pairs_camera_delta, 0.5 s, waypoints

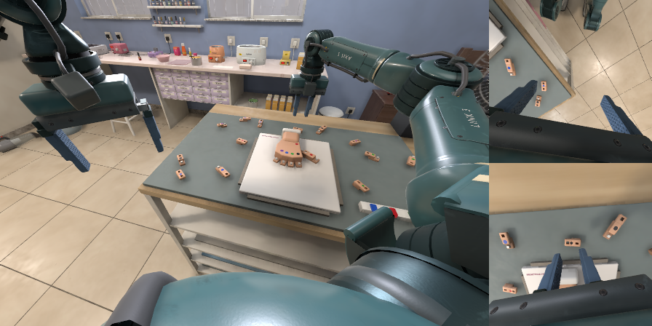R 206 -185 621, -1 73 68, 99 8 -7, 30. L -219 -17 305, 0 74 68, -90 30 -33, 110. Base. Head -26 42. Camera 379, 0 -74 -68

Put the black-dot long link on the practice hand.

R: position x=+98 y=+19 z=+28 rotation rx=-0.7 ry=+28.5 rz=+26.0 | L: position x=+0 y=+0 z=+0 | base forward=+0 left=+0 turn_left=+0.0
